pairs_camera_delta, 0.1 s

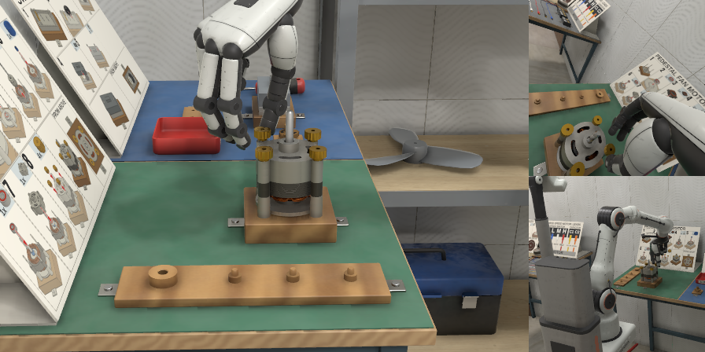R -16 -63 980, 0 92 40, -77 25 -58, 34, tips 16 36 177, 34 91 178, 9 91 178, -14 57 94, -30 55 85. Camera 450, 0 -92 -39

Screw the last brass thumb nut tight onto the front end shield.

position x=+1 y=+1 z=-3 rotation rx=-0.4 ry=+0.2 rz=+0.0 grip=-15 thumb thumb_x=+11 thumb_y=+12 thumb_z=-2 index index_x=+0 index_y=+0 index_z=-1 middle middle_x=+1 middle_y=-1 middle_z=+0 little little_x=+0 little_y=+0 little_z=+0
